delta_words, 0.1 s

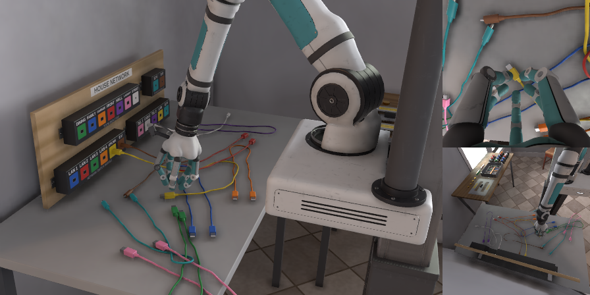R -111 659 1212, -20 98 -4, 96 21 19, 30, tips 0 -23 146, 22 -7 147, 14 19 147, -13 18 147, -22 -7 147. Base. Camera 707, 1 41 91, 100 -3 0

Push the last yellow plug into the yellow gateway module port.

R left 10 down 17 near 3 tipright 1 close 1t500500500i500500500m500500500r499501500l500500500 B500500500
